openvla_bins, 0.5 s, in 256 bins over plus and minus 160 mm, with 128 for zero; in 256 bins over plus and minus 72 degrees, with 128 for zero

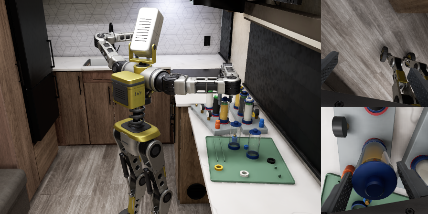R 388 -32 1872, 2 93 38, 87 -20 45, 69. L -128 -306 2243, 2 92 38, 68 27 -69, 110. Base. Camera 862, -1 -93 -38

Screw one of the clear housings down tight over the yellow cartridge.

128 128 128 127 30 89 160 128 128 128 128 128 128 255 128 128 128
